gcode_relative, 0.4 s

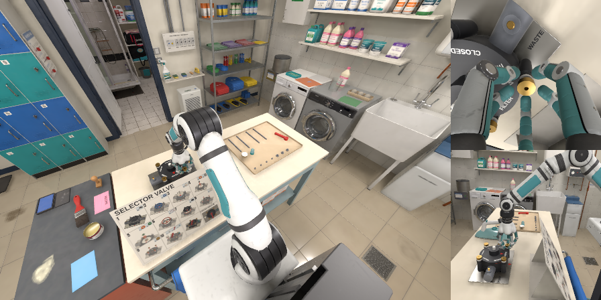R 655 16 103, 0 -2 -100, -95 30 0, 39, tips 0 -28 147, 26 -9 146, 16 22 147, -16 22 147, -26 -8 147. Base. Head -33 44. Camera 12 142 856, 59 -39 -70, -55 -83 0

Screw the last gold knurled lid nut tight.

G91 G1 X0.4 Y0.3 Z-0.2 A-0.1 B0.1 C7.0 S38.9
M100 (thumb) 0.0 1.1 0.0
M100 (middle) -0.9 -0.9 0.4
M100 (ring) 1.2 -1.6 0.7
M100 (little) 1.4 0.4 0.4
